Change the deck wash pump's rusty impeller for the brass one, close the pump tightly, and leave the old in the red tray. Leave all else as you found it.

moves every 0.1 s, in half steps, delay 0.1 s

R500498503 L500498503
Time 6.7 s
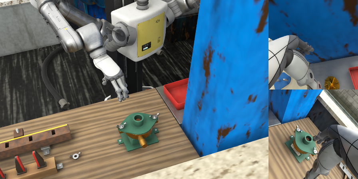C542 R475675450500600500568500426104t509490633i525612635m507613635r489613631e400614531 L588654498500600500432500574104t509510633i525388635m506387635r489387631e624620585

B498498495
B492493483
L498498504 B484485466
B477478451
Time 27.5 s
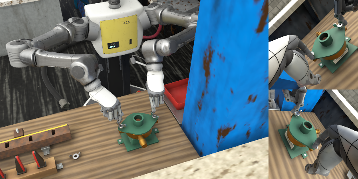C542 R470697430500600500580500440029t513519634i517582635m507547581r489543572e374657489 L510698447500600500490500600029t513481634i516419635m506453580r489456572e571649532

R532500463i499499500 L508500453
R550498487i500501500 L534500464i500498500
R549496514 L547498487i500498500
R535494539 L546496514i500498500
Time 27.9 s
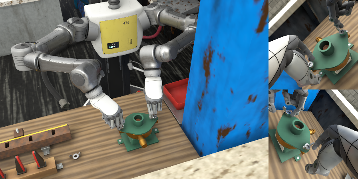C542 R475698423500600501580500440028t513519634i516581635m507547581r489543572e381658486 L511698439500600501491499600028t513481634i517420635m506453580r489456572e568651529

R517496542 L533498526
R506498525 L518496519
hold
hold
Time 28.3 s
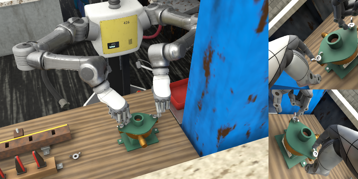C542 R479698429500600500580500440029t513519634i516582636m507547581r489543572e381658486 L519698441500600500491500600029t514481634i517418635m506453580r489456572e574651533

hold
R510496498499504498500t500503500i500497500 L501498492t501498500i500502500
R516496488498508497500t501505500i500495500 L502498482497500500500t501496500i500504500
R505498479498508497500i500495500 L502498482
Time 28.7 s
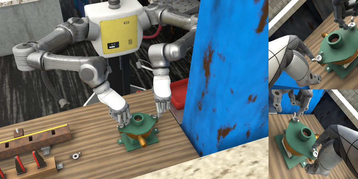C542 R481698428501600500579499439027t514521634i516581636m507547581r489543572e383658485 L519698440500600500491500600028t514480634i517419635m506453580r489456572e573652532

R489498474497508500500t501504500i500495500e502502499 L502500489496500501500t501497500i500504500
R483498480497508500500t501503500i500495500e498498501 L500498497496500501500t500497500i499504500
R485496486496510498500t501503500i500495500 L501498502494500499500i499504500
R489498488498510497500t501503500i500494500 L502498499t501497500i500504500
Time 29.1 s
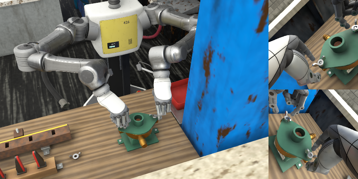C542 R479698423502600498575497434019t515526634i517575636m507547580r489543572e382658485 L519698437500600497491503600021t514476634i516424635m506453580r489456572e573652532

R494498487498508497500t501503500i500494500 L501496494497500500500i500505500
R499498491498508497500t501503500i500494500 L499498496497500500500t500497500
R502498499496508498500t500504500i500494500 L500498500496500501500i500504500
R501498504497510500500i500494500 L501498504496500501500t500497501i500505500
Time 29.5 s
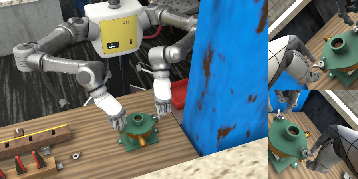C542 R478698421504600497571495430013t515529634i517568636m507547581r489543572e381658486 L519698436501600496491505599016t515473634i516428635m507453580r489456572e572652531

R501498504497510500500t501504501i501494500 Lt500497500i500505500
R502498503498508497500t501504501i501494500 L502500503497500500500t500496500i500505500
R501500502498508497500t501505500i501494500 L501500502497500500500t501495500i501505500
Rt501506500i500494500 L501498502497500500500i501505500
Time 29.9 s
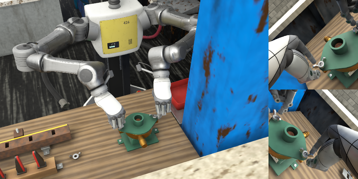C542 R478698421505600494566492425003t516534635i518560636m507547581r489543572e380659486 L519698436501600493491507599009t515469634i517434636m506453580r489456572e573652532

Rt501506499 Lt501496500i501505500
Rt501505500i500497499 Lt501496500i500505500
Rt500505498i501494498m500500499r500500499 L501498504t501496500i500505500
Rt501514495i502486495m500500497r500500497 Lt500496500i500505500
